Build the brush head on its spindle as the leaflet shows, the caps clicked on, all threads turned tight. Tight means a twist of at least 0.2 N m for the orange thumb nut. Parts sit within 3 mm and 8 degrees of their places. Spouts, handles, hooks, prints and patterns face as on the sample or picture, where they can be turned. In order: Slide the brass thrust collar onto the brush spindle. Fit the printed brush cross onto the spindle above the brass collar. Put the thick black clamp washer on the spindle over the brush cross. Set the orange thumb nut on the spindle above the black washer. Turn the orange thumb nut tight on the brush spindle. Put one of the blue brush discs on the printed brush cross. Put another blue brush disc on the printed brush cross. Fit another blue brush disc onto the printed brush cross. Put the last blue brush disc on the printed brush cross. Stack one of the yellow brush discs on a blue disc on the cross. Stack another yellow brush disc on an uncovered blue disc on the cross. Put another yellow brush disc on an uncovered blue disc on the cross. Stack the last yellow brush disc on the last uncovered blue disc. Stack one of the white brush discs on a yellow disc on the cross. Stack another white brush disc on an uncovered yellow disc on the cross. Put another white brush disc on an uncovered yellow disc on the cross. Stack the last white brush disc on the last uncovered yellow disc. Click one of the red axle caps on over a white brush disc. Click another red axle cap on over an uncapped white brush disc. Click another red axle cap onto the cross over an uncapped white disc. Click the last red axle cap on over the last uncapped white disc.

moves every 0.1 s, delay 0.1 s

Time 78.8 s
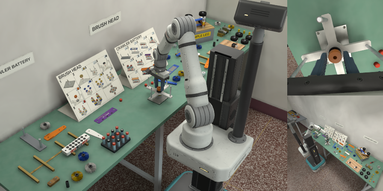C535 R521794682500600500424500565036e543669622

R500500500500442500500
R500500500500446499500
R500500500500465500500
R500500499500485500500
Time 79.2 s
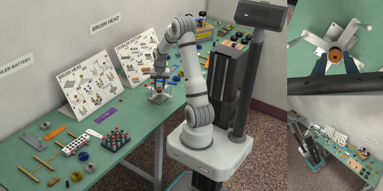C535 R521794682500600500400500493036e543669622

hold
hold
R500499500500506500500
R500499500500511500500
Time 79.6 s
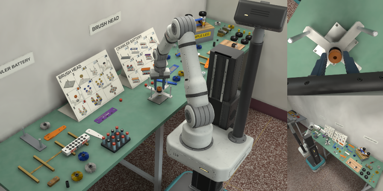C535 R521794682500600500401500488036e543669622

R500500500500516500500
R500500499500517501500
R500500499500515501500
R501500499500512500500
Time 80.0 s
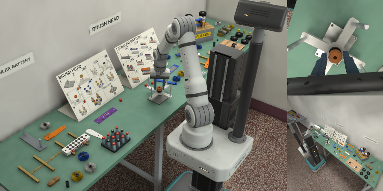C535 R521794681499600500400499509036e543669621

R500500500500507500500
R500500500
hold
hold
R500500500500500500487
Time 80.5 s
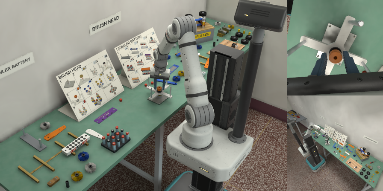C535 R521794681499600500402499518036e543669621

hold
hold
hold
hold
hold
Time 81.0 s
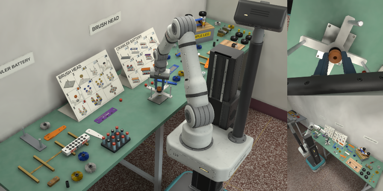C535 R521794681499600500402499518028e543669621

R501500499500503499494
R501500499500522499500
R501500499500542500500
R501500499500554500500
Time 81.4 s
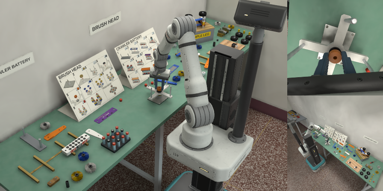C535 R521794681499600500407499536028e543669621

R501500499499556500500
R501500499499557500500
R501500499499557500500
R501500499499557500500
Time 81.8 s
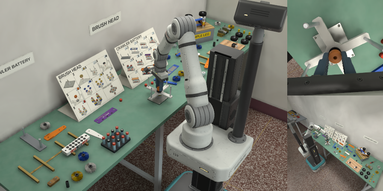C535 R521794682499600501459499591028e543669621

R501500499499557500500
R501500499499557500500
R501500499499557501500
R501500498499557501500
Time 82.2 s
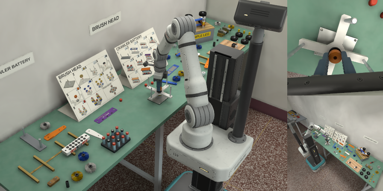C535 R521794682500600501537499593028e543669621

R501500498499557501500
R501500498499556501500
R501500498499556501500
R501500498499557501500
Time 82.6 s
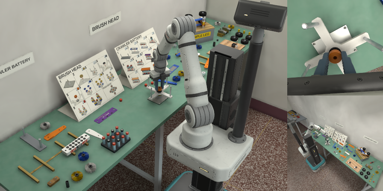C535 R521794682500600501592500540028e543669621

R501500498499557501500
R501500498499557501500
R501500498500557501500
R500500498500557502500
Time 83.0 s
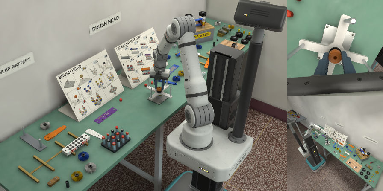C535 R521794682501600500593500462028e543669622

R500500498500557502500
R500500498500557501500
R500500498500557501500
R500500498500557501500
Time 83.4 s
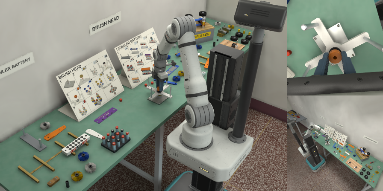C535 R521794682500600500538500408028e543669622

R500500499500557501500
R500500499500557501500
R500500499500557501500
R500500499501557501500
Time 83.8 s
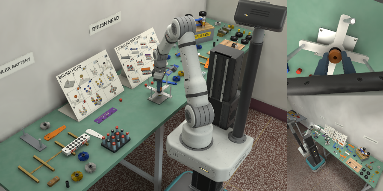C535 R521794682500600500461500408028e543669622

R500500499501553500510
R500500499500535500508
hold
hold
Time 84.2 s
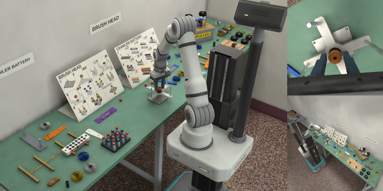C535 R521794681500600500416500446036e543669622

R500500500501496500500
R500500500500477500500
R500500500500456500500
R500500500500444500500
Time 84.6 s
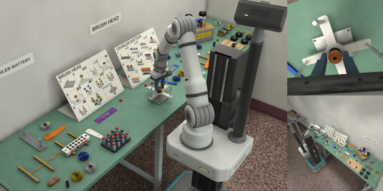C535 R521794681500600500428500430036e543669622

R500500500500441500500
R500500500500441500500
R500500500500441500500
R500499500500441500500
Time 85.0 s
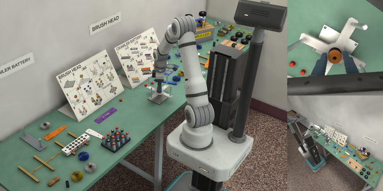C535 R521795681500600500502500400036e543669622

R500499500500441500500
R500500500500441500500
R500500500500441500500
R500500500501441500500
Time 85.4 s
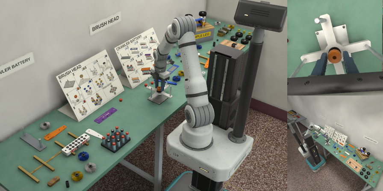C535 R521794681500600500575500434036e543669622

R500500500501441500500
R500500499500441500500
R500500500500441500500
R500500500500441500500
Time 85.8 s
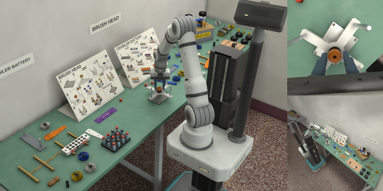C535 R521795681499600500599501512036e543669622

R500500500500440499500
R500500500501440499500
R500500500501441500500
R500499499500441500500
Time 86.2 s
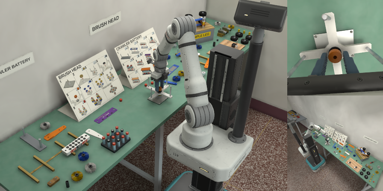C535 R521795681500600501558500582036e543669622

R500499500500441500500
R499500500500441500500
R500500500500441500500
R500500500501441499500
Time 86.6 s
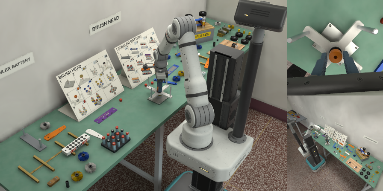C535 R521795681499600500479500598036e543669622

R500500500501441500500
R500500500500441500500
R500500500500441500500
R500500500500441500500
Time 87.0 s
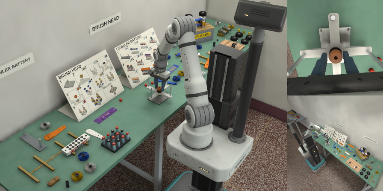C535 R521795681499600500413500550036e543669622

R500499499501445500500
R500499500501464500500
R500500500500485500500
hold
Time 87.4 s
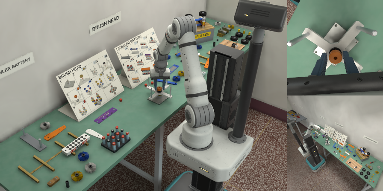C535 R521794681499600501401499489036e543669621

R500500500
R500499500500501500488
hold
R500500500
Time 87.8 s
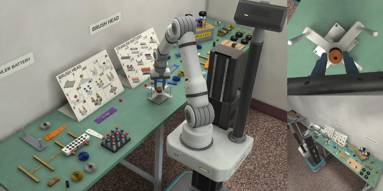C535 R521794681499600500401499489034e543669622

hold
R501500499500503500500
R501500499500523500500
R501500499500545500494
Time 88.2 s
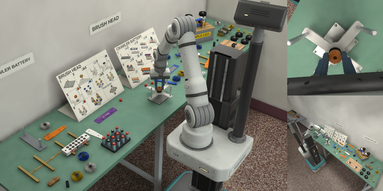C535 R521794681499600500400499493028e543669622

R501500499500557500500
R501500499500559500500
R501500499500560500500
R501500499500560500500
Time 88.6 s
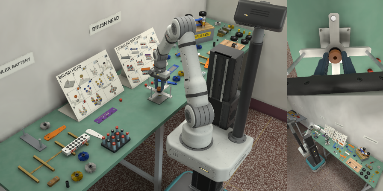C535 R521794682500600501424499565028e543669621

R501500499500560500500
R501500499500560501500
R501500499500560501500
R501500499499560500500
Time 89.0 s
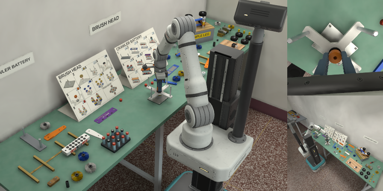C535 R521794682499600501497499600028e543669622

R501500499499560500500
R501500498499560500500
R501500498499560501500
R501500498499560501500
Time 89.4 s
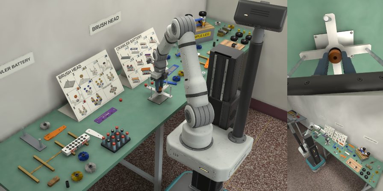C535 R521795682500600501572499569028e543669622

R501500498499560501500
R501500498499560501500
R501500498499559501500
R501500498499559501500
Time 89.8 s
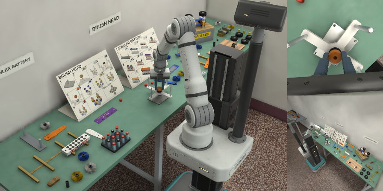C535 R521795682500600501600500493028e543669622

R500500498500560501500
R500500498500560501500
R500500498500560501500
R500500498500560501500
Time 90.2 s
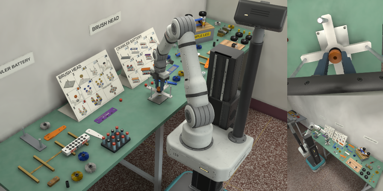C535 R521795682501600500562500422028e543669622

R500500498501560501500
R500500498501560501500
R500500499501560501500
R500500499500560501500
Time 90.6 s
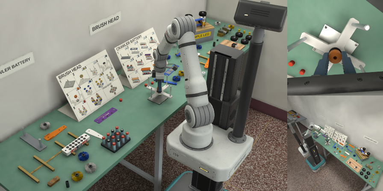C535 R521795682500600500484500401028e543669622

R500500499500560500500
R500500499500556500510
R500500499500536500508
R500500500500515500500
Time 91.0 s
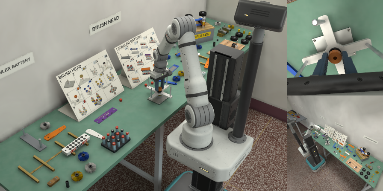C535 R521795681500600500418500443036e543669622

hold
R500500500500496500500
R500500500500476500500
R500500500500455500500
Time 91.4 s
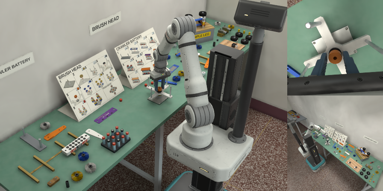C535 R521795681500600500418500443036e543669622

R500500500501444500500
R500500500501441500500
R500500499500441500500
R500500500500441500500
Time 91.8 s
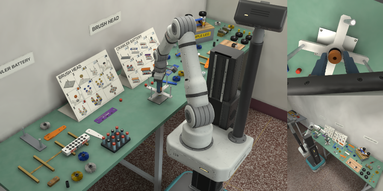C535 R521795681500600501482501402036e543669622

R500500500500441500500
R500499500500441500500
R500500500500441500500
R500500500500441500500
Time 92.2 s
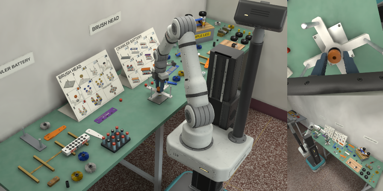C535 R521795681499600500560501420036e543669622

R500500500501441500500
R500499500501441499500
R500500500500441499500
R500500500500441500500
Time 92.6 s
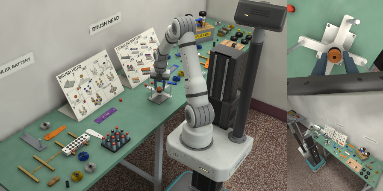C535 R521795681500600501600500491036e543669622

R500500500500441500500
R500499499500441500500
R499500500500441500500
R500500500500441500500
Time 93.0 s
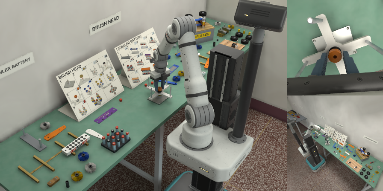C535 R521795681499600500574501567036e543669622

R500500500501441500500
R500500500501441500500
R500500500501441500500
R500500500500441499500
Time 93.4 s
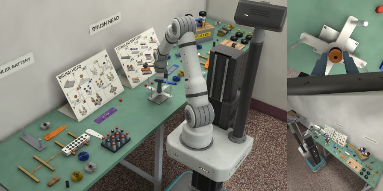C535 R521795681499600500500500600036e543669622

R500499499500441499500
R500500500500440500500
R500500500500441500500
R500500500501441500500
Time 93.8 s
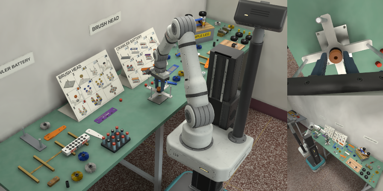C535 R521795681499600500426500567036e543669622

R499500500501441500500
R500500500500445500500
R500500500500464500500
R500499500500485500500
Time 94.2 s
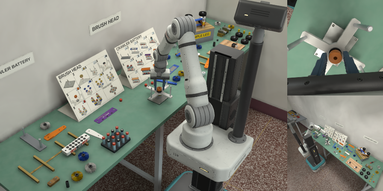C535 R521795681500600500400500495036e543669622

hold
R500500500
R500500500500500500488
hold
hold
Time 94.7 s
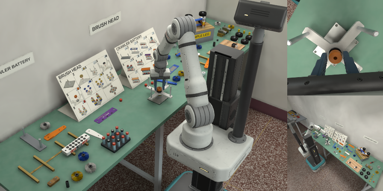C535 R521795681500600500401500489036e543669622

hold
hold
hold
R501500500500504500494
R501500500500524500500
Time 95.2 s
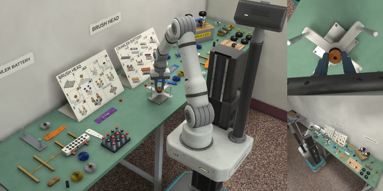C535 R521795681499600500401500489028e543669622

R501500500500545500500
R501500500500556500500
R501500500500559500500
R501500500500560500500
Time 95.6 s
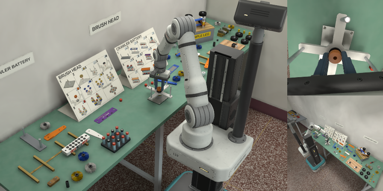C535 R521795681500600500412500548028e543669622

R501500499500560500500
R501500499500560501500
R501500499500560501500
R502500499500560501500
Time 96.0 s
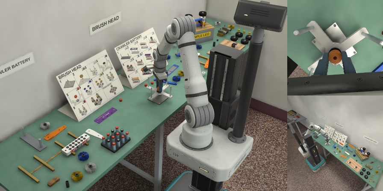C535 R521795682500600500477499597028e543669622

R502500499500559500500
R502500499499559500500
R502500498499560500500
R502500498499560500500
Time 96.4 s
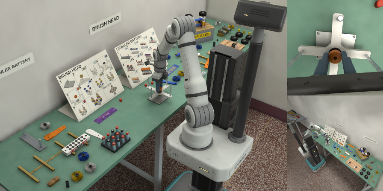C535 R521795682500600501556500583028e543669622

R501500498499560501500
R501500498499560501500
R501500498499560501500
R501500498499559501500
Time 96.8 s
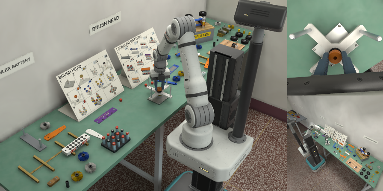C535 R521795682500600501599500514028e543669622

R501500498499559501500
R500500498499560501500
R500500498500560501500
R500500498500560501500
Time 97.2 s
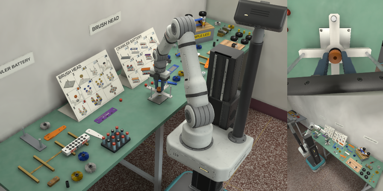C535 R521795682501600500577500436028e543669622

R500500498500560501500
R500500498500560501500
R500500498501559501500
R500500499501559501500
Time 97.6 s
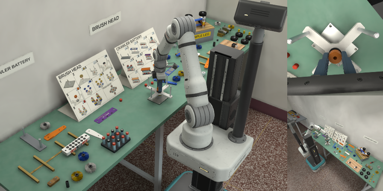C535 R521795682500600500504500400028e543669622

R500500499501560501500
R500500499500560500500
R500500499500556500510
R500500499500536500508
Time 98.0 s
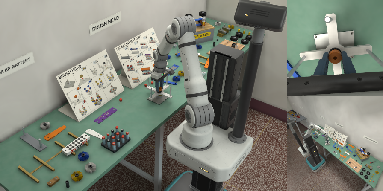C535 R521795681500600500429500429028e543669622

hold
R500500500500502500500
R500500500500496500500
R500500500500477500500
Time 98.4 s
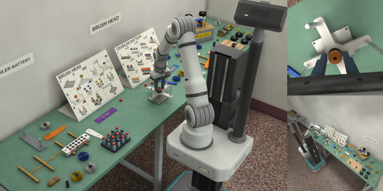C535 R521795681500600500416500446036e543669622

R500500500500456500500
R500500500500444500500
R500500500500441500500
R500500500500441500500
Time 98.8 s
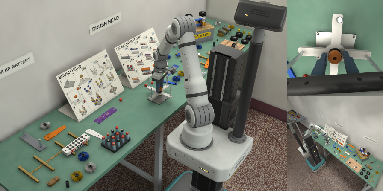C535 R521795681500600500462500408036e543669622

R500500500501441500500
R500500500501441500500
R500499500500441500500
R499500500500441500500
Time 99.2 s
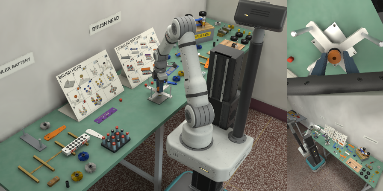C535 R521795681499600501542501409036e543669622

R500500500500441500500
R500500499500440500500
R500499500500441499500
R500500500501441499500
